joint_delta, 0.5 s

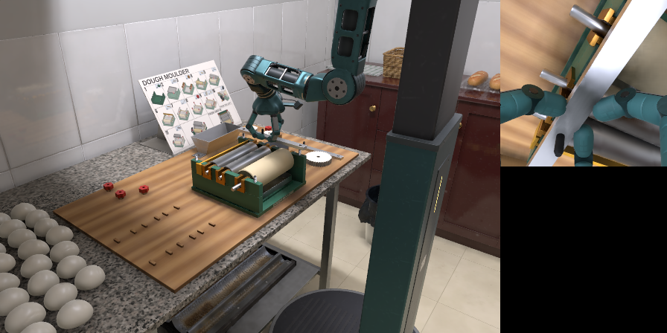R joints -4 -4 103 -38 -102 -91, 349 -41 138, -2 5 -100, 6 100 5, 24, tips 0 -25 136, 16 9 135, -15 9 135. Torso joints 825. Base. Camera -318 969 644, 53 -72 -44, -81 -58 -1

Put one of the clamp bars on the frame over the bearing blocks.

R503500476506522510485t500511493i500493497m501493497 B500500500
